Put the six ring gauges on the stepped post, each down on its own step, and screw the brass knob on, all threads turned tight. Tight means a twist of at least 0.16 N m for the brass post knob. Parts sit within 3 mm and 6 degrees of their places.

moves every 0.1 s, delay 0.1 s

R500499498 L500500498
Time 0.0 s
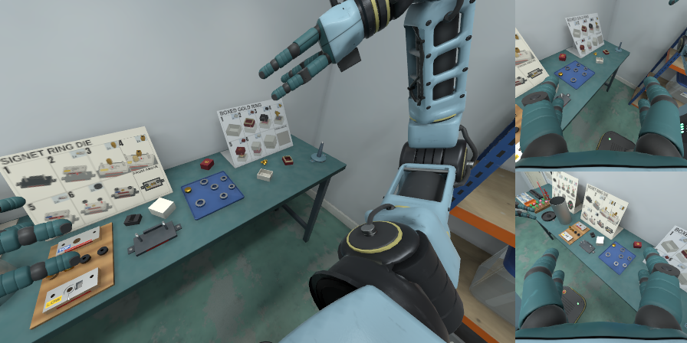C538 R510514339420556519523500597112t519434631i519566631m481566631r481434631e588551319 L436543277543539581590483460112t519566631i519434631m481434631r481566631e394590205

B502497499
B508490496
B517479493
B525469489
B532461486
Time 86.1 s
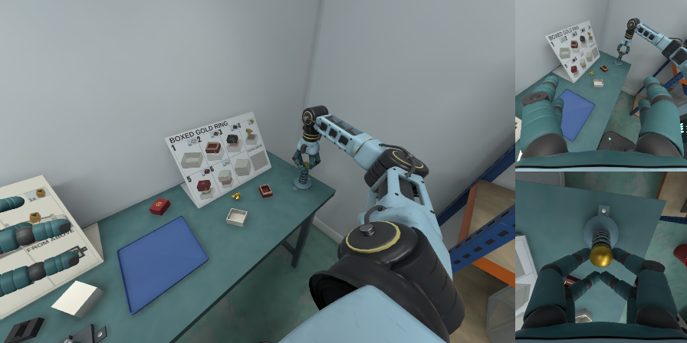C538 R550611397500600500550500413024t518481631i519521631m481506626r481492627e579564326 L436542277543539581590483461112t519566631i519434631m481434631r481566631e394590205

R496498509501569500500e487505507
R498498509500568500500
R500498509500568500500
R502498509500568500500
R504498508500569499500
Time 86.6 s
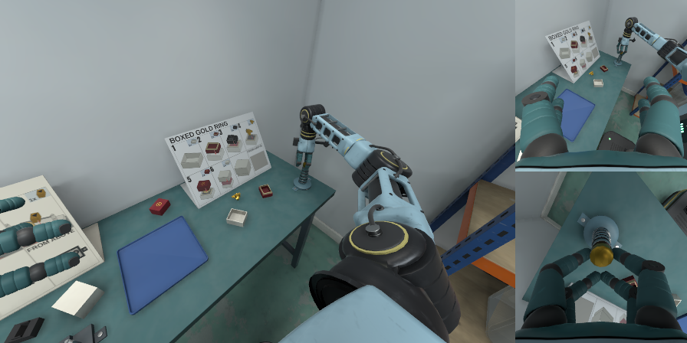C538 R550612402499600500453499412024t518481631i519521631m481506627r481492627e573566329 L436543277543539581590483461112t519566631i519434631m481434631r481566631e394590205

R506498507500569499500
R508498505500568499500
R509498503501568500500
R510498501501568500500
R510498499501568500500
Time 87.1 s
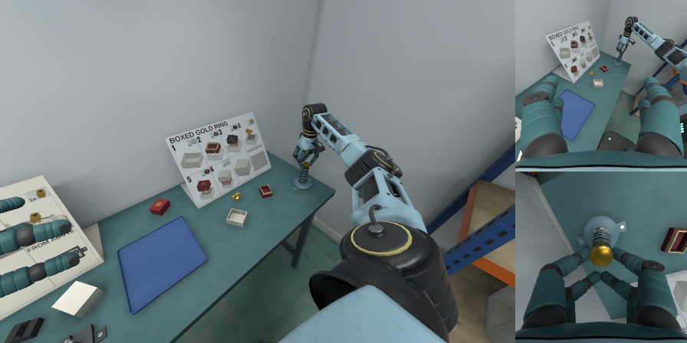C538 R553612404500600500402500482024t518480631i519520631m481506627r481492627e571567330 L436543277543539581590483461112t519566631i519434631m481434631r481566631e394590205

R511498497500569500500
R510498495500569500500
R509498494500566500500
R507498494500552500500
R504498495500536500500
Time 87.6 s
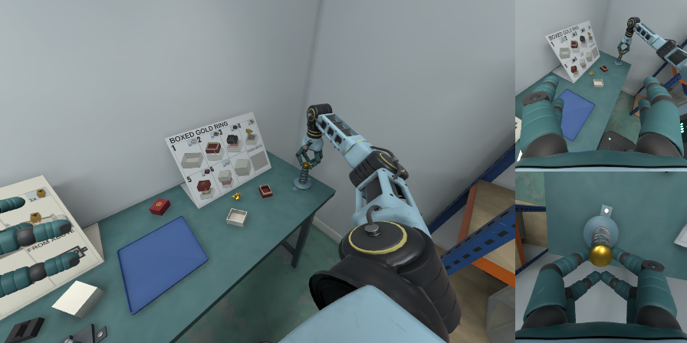C538 R558612403500600500433500574024t518480631i519520631m481506627r481492627e574567329 L436543277543539581590483460112t519566631i519434631m481434631r481566631e394590205

R502498496500524500500
R502498496500519500500
R501498496500517500500
R499496498501516500500e491518501
R500496497501516500500e480534502
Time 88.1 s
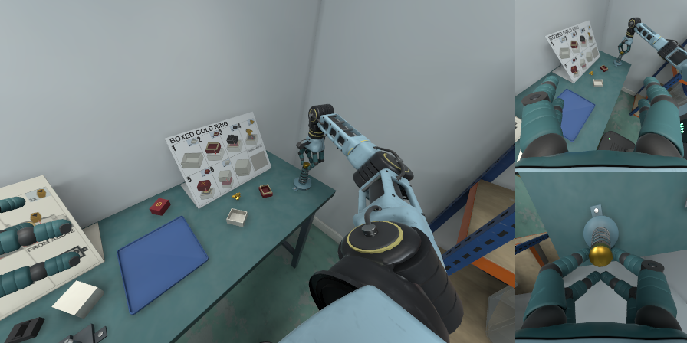C538 R558611402501600500455500589024t518478631i519518631m481506627r481492627e575568328 L436543277543539581590483460112t519566631i519434631m481434631r481566631e394590205

R502499496500516501500e474540502
R503500495500512501500i500487495m500498499r500502499e480529501
Re489514501
hold
hold
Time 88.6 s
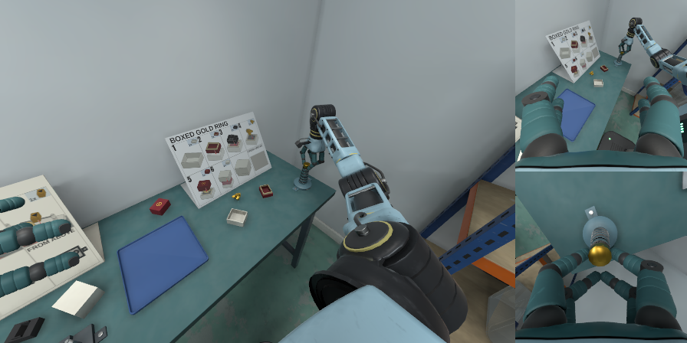C538 R559611401499600500467499594024t518479631i519519631m481506627r481492627e569578328 L436543277543539581590483461112t519566631i519434631m481434631r481566631e394590205

hold
R500499499500499499500t500511497
R500499499500496499500t500505499i500493498m500499500r500501500
R499499501500485500500t500499500i500501500m500501500r500499500
R498499503500470500500t500497500i500503500m500503500r500497500
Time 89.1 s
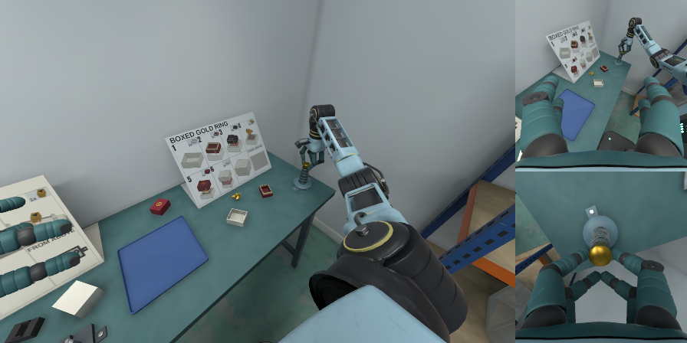C538 R559611402500600500462500592025t518479631i519520631m481506627r481492627e568578328 L436543277543539581590483461112t519566631i519434631m481434631r481566631e394590205

R496499505500452500500t500496500i500504500m500505500r500495500
R493499505500438500500t500493500i500507500m500513502r500488502
R490499504500430500500t500495500i500505500m500515503r500487503
R489498503500426500500t500499500i500503500m500513504r500488503
R488498501500425500500m500509503r500492502
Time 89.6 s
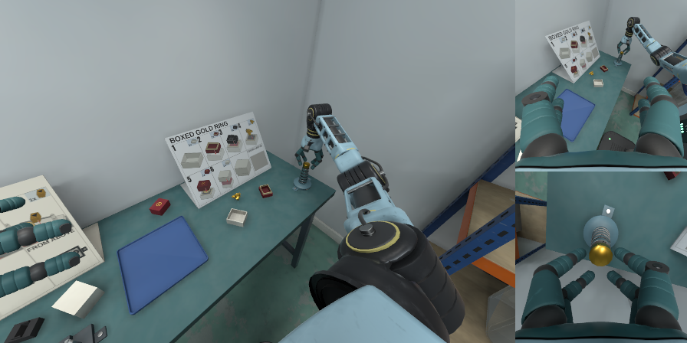C538 R556611404500600500405500531039t518472631i519527631m481521629r481479630e567574330 L436543277543539581590483461112t519566631i519434631m481434631r481566631e394590205

R488499498500425500500
R489499496500426500500m500503501r500497501
R490499493500426500500m500502500
R491498491500426500500
R492499489500425500500r500499500
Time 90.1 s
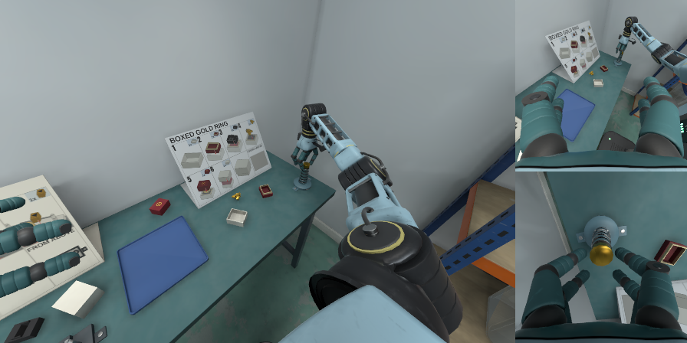C538 R551611403500600500437500422037t518473631i519527631m481526631r481474631e569572330 L436543277543539581590483461112t519566631i519434631m481434631r481566631e394590205

R495499487500426500500
R497499486500426500500
R500499486500426501500
R502499487500425501500
R505499487500425500500
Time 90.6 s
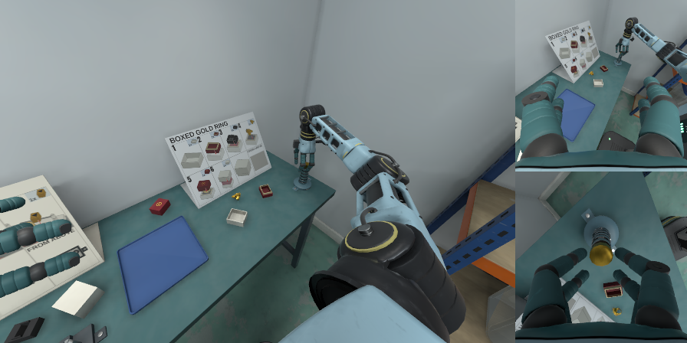C538 R550611398500600500541500409037t518473631i519527631m481526631r481474631e576569327 L436543277543539581590483460112t519566631i519434631m481434631r481566631e394590205

R507499489500426500500
R509498490499426500500
R511498493499426500500
R512499495500425500500
R512499498500425500500
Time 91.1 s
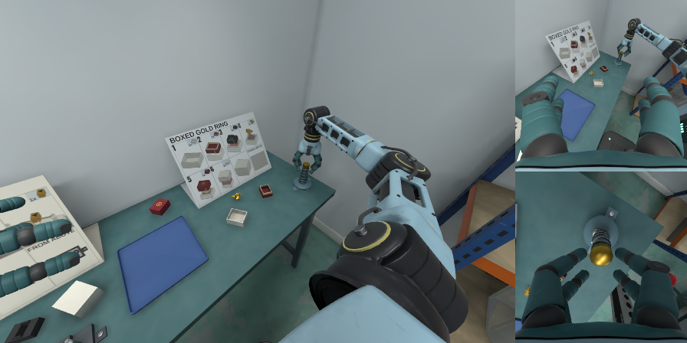C538 R554611395500600500600500495037t518473631i519527631m481526631r481474631e582564324 L436543277543539581590483460112t519566631i519434631m481434631r481566631e394590205

R512499500500426500500
R511498503500426500500
R510499505500426500500
R508499506500429500500t500506500i500494500m500494500r500506500
R505499504500451500500t500512500i500488500m500488500r500512500
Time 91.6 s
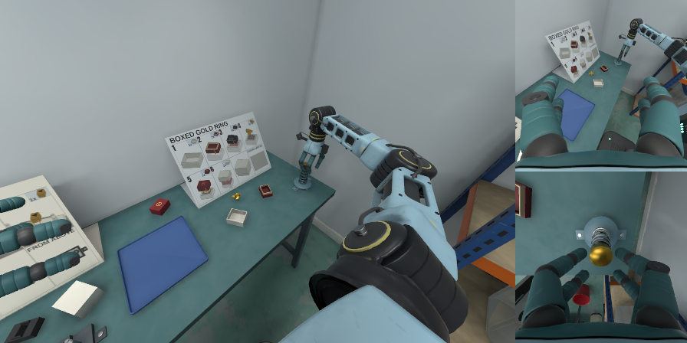C538 R558611397500600500553500585032t518476631i519524631m481524631r481476631e582563324 L436543277543539581590483461112t519566631i519434631m481434631r481566631e394590205

R502499501500476500500i500488500
R500499499500498500500t500503499i500495499m500496499r500504499
R499499497500512500500t500506497i500490496m500494497r500506497
R498500495500526500500t500510495i500484493m500490495r500510495
R496499493500540500500e503502497
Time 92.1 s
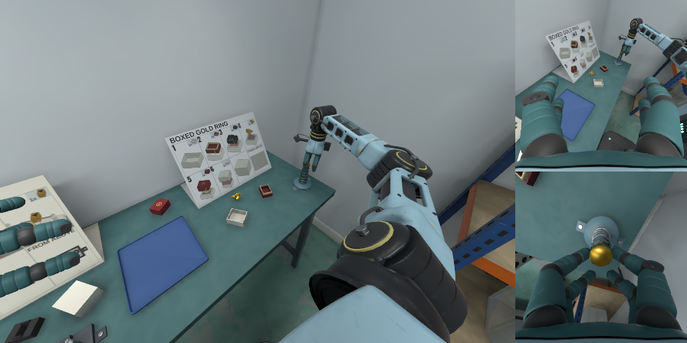C538 R558611397500600500553501585024t518480631i519520631m481513629r481487629e581563324 L436543277543539581590483461112t519566631i519434631m481434631r481566631e394590205

R494499492500553500500t500513496i500482494m500490497r500510497e503502497
R491498492500563500500i500483494m500494498r500506498
R490498493500568500500
R489498495500570500500
R489499498500570500500
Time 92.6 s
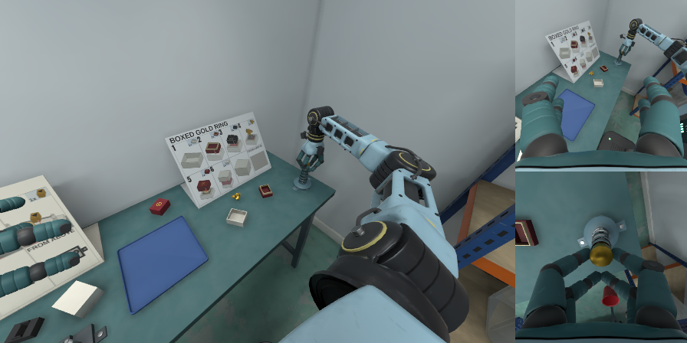C538 R555611395500600500599500512024t518481631i519520631m481506627r481493627e582564324 L436543277543539581590483461112t519566631i519434631m481434631r481566631e394590205

R489499500500571500500
R489499502501571500500
R490499504501571500500
R492498506500570500500
R494498508500570500500
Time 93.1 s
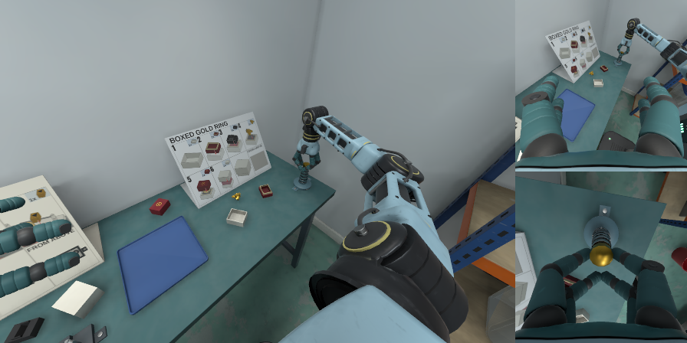C538 R550611397500600500553500415024t518481631i519520631m481506627r481493627e578568326 L436543277543539581590483461112t519566631i519434631m481434631r481566631e394590205

R496498509500570500500
R498499509501571500500
R500498509501571500500
R503498509501571500500
R505498508500570500500e484506507
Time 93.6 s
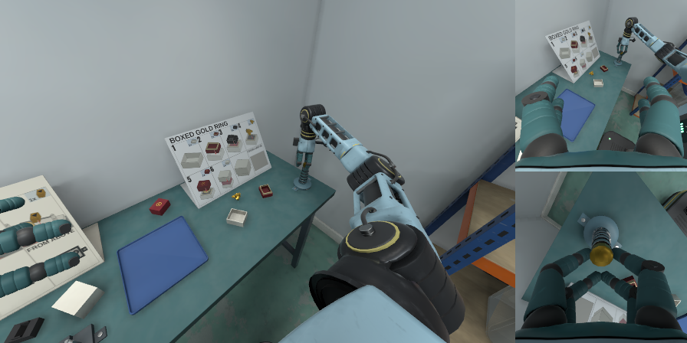C538 R550611401499600500463500407024t518481631i519521631m481506627r481493627e572571329 L436543277543539581590483461112t519566631i519434631m481434631r481566631e394590205

R506498507500570500500
R508499505500570499500
R509498504500570499500t500511497i500481493m500497499r500503499
R510498501500571499500
R511498499500571500500
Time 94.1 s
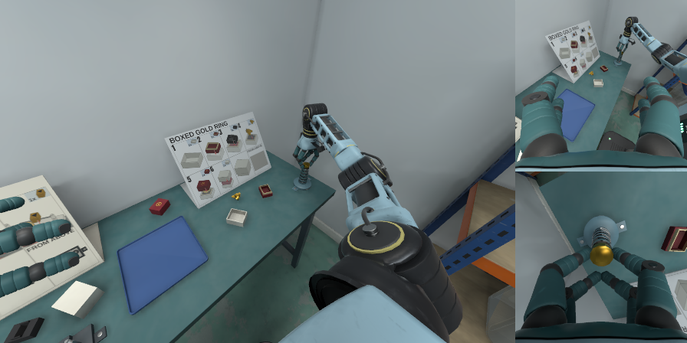C538 R554611404500600500400500495024t518480631i519520631m481506627r481493627e568572331 L436542277543539581590483461112t519566631i519434631m481434631r481566631e394590205

R511498497501571500500
R511498495501570500500e502508497
R510498493500570500500
R508499491500566500500
R505498493500548500500
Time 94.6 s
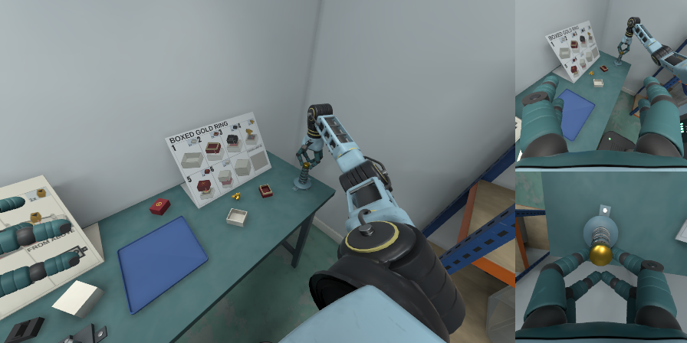C538 R558611402500600500443500582024t518480632i519520631m481506627r481493627e569575329 L436542277543539581590483460112t519566631i519434631m481434631r481566631e394590205

hold
R501498497500509500500
hold
hold
hold
R500498499500499500500t500506498i500491497m500499499r500501499
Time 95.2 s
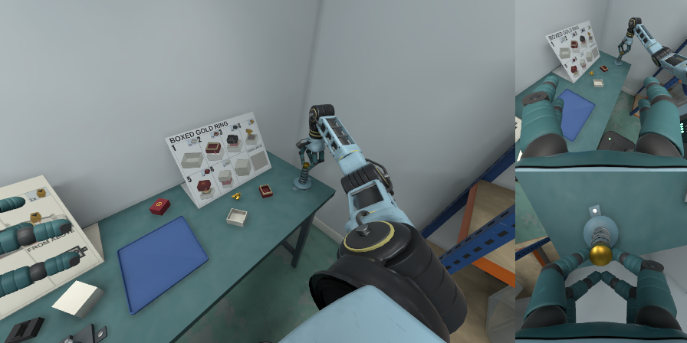C538 R558611402500600500455500589024t518480632i519520631m481506627r481493627e570576328 L436543277543539581590483461112t519566631i519434631m481434631r481566631e394590205

R500498499500495500500t500499500i500499500m500499500r500499500
R499498501500484500500t500498500i500502500m500502500r500498500
R497499502500470500500t500496500i500504500m500504501r500496501
R495499504500453500500t500493500i500508500m500513502r500488502
R492499504500440500500m500515503r500486503
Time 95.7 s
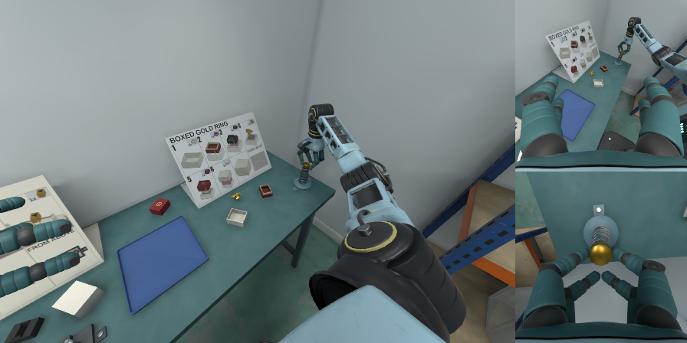C538 R558611403500600500430500572033t518475632i519524632m481511628r481489628e569574329 L436543277543539581590483461112t519566631i519434631m481434631r481566631e394590205

R490499504500432500500t500498500i500503500m500514503r500487503
R489499502500429500500t500501499m500509502r500491502
R489499499500428500500m500506501r500494501
R489499496500428500500
R489499494500427500500e502500499
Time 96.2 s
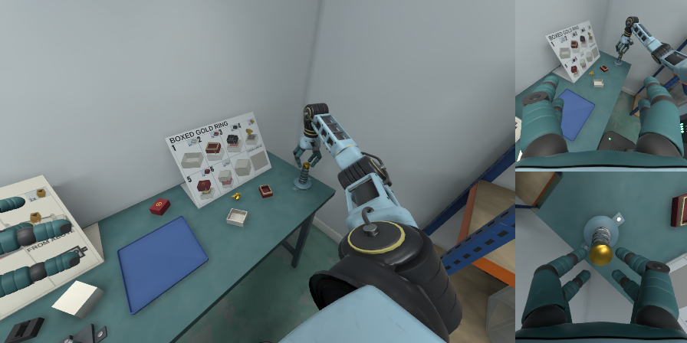C538 R553611404501600500406500467038t518474631i519527632m481526631r481475631e568571331 L436543277543539581590483461112t519566631i519434631m481434631r481566631e394590205

R490499493500428501500e504500497
R491498491500428501500e506500497
R494498489500428500500e510498495
R496499487500428500500e513497494
R498499486500428500500e515495493
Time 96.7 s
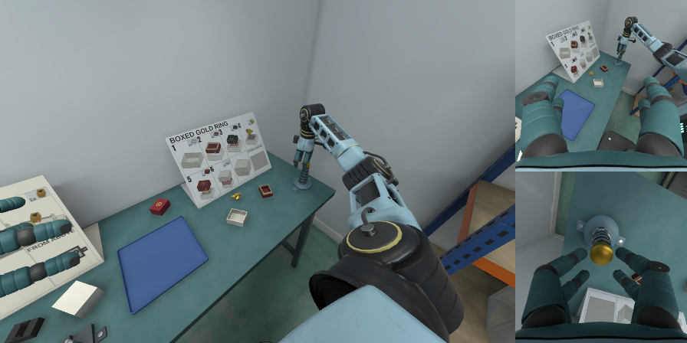C538 R550611401500600500483500401038t518474631i519527632m481526631r481474631e572571329 L436543277543539581590483460112t519566631i519434631m481434631r481566631e394590205

R500499486500428500500e515495493
R503499487500428500500e515493493
R505499488500428500500e515490493
R507499489499428500500
R509499491499428500500
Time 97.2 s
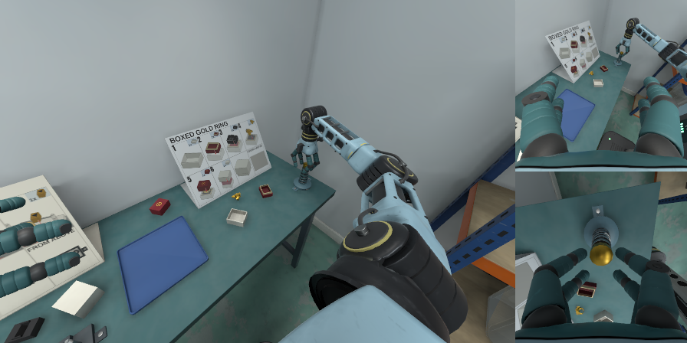C538 R551612396500600500578500437038t518474631i519527632m481526631r481474631e579567326 L436543277543539581590483460112t519566631i519434631m481434631r481566631e394590205

R511499493500428500500
R512499496500428500500
R512498498500428500500
R511498500500428500500
R510499502500428500500
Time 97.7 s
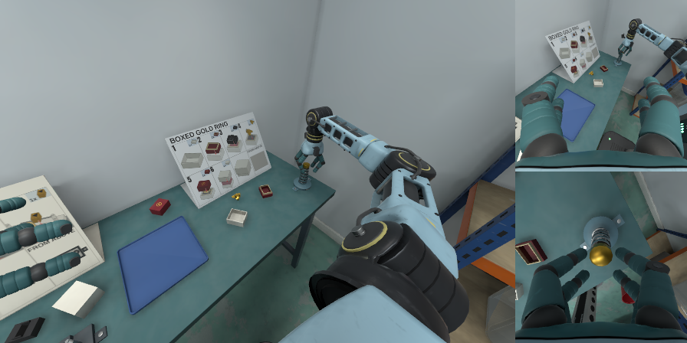C538 R556612395500600500593500537038t518474631i519527632m481526631r481474631e582563324 L436543277543539581590483460112t519566631i519434631m481434631r481566631e394590205

R510499505500427500500
R508499507500431500500t500505500i500493499m500495500r500505500
R505499505500452500500t500511500i500487499m500489500r500511500
R502499501500477500500t500511500m500489500r500511500
R500499498500499499500t500502499i500496499m500497499r500503499
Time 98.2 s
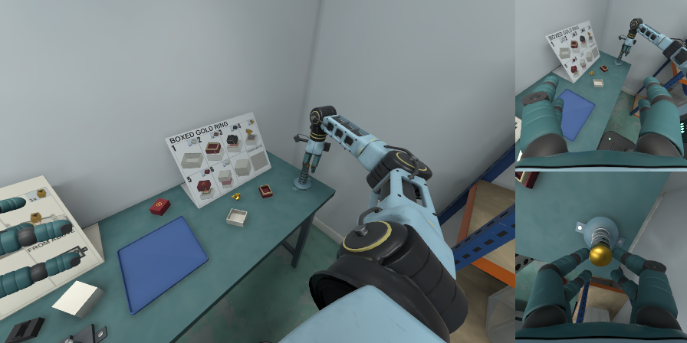C538 R558611398500600500544500590026t518479632i519521632m481517631r481483631e581564325 L436543277543539581590483461112t519566631i519434631m481434631r481566631e394590205

R499499496500512500500t500505497i500491496m500494497r500505497
R498499495500526500500t500508496i500484493m500490495r500510495
R496499493500540500500t500509497i500484494
R494498492500553500500t500510497i500483494m500491497r500509497
R492498492500563500500t500511497
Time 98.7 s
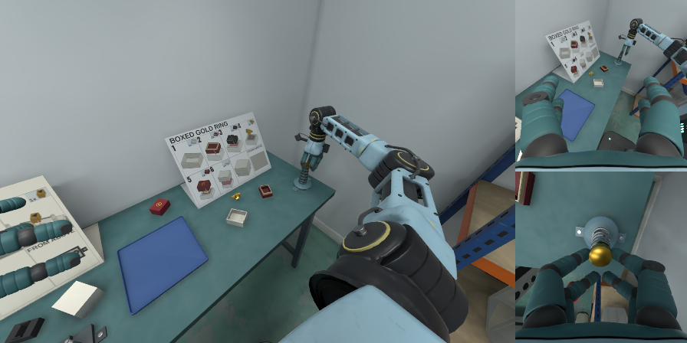C538 R557612396500600500576500564024t518480630i519520630m481508626r481492626e582563324 L436543277543539581590483461112t519566631i519434631m481434631r481566631e394590205

R490498493501568500500
R489498495501570500500
R489498498500570500500
R489498500500571501500
R489498502500571501500e487516507
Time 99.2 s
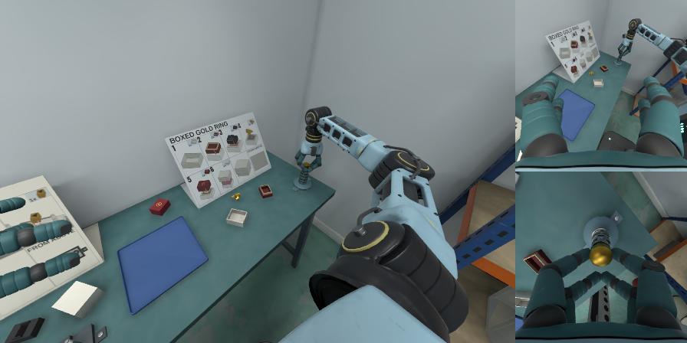C538 R552612395500600500591500459024t518480630i519520631m481507626r481493626e581564324 L436543277543539581590483461112t519566631i519434631m481434631r481566631e394590205

R490499504501571500500
R492498506500571500500
R493498508500570500500
R496498509500570500500
R498498509501570499500
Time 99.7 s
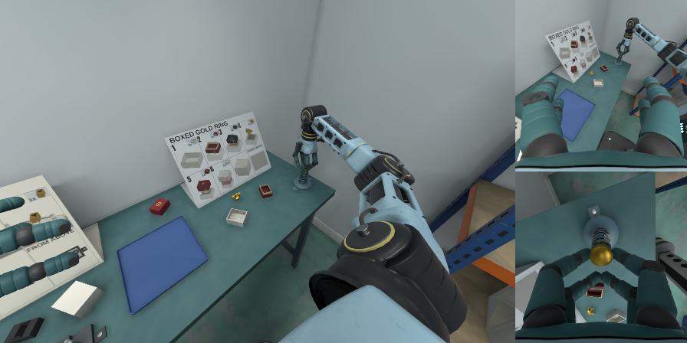C538 R550611399499600499511499401024t518480630i519520631m481507626r481493626e575569327 L436542277543539581590483461112t519566631i519434631m481434631r481566631e394590205

R500498509501571499500
R502498509501571499500
R505498509500571500500
R507498507500570500500
R508498506500570500500e489503503
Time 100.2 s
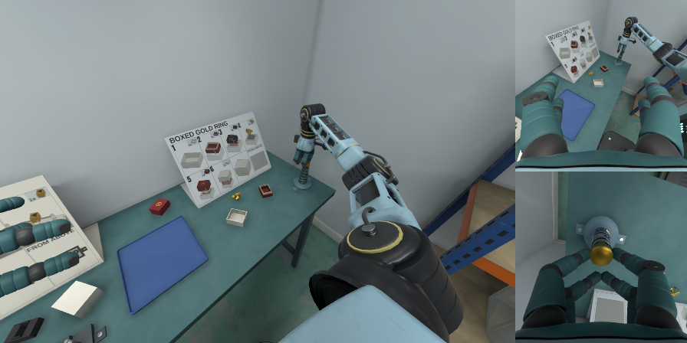C538 R551611403500600499427499432024t518481630i519520631m481507626r481493626e569571330 L436542277543539581590483461112t519566631i519434631m481434631r481566631e394590205

R509498504501570500500e492505502
R511498502501571500500
R511498499500571499500
R511498497500571499500
R510498494500571500500
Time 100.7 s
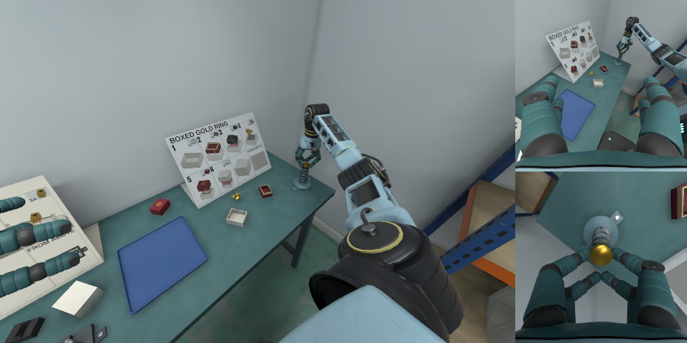C538 R555612404500600500404500529024t518480631i519520631m481507626r481493626e568573330 L436543277543539581590483461112t519566631i519434631m481434631r481566631e394590205

R510498492500571500500
R508498491500567500500
R506498493500548500500
Re499505499
hold
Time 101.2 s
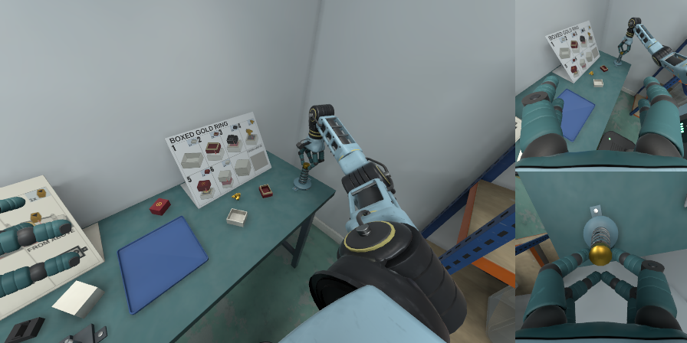C538 R558612402500600500457500590024t518480631i519519631m481507626r481493626e570575328 L436543277543539581590483460112t519566631i519434631m481434631r481566631e394590205

hold
hold
hold
R500498499500499500500t500505499i500492498m500499500r500501500
R500498499500495500500t500499500i500499500m500501500r500501500
R499498501500484500500t500498500i500502500m500502500r500498500
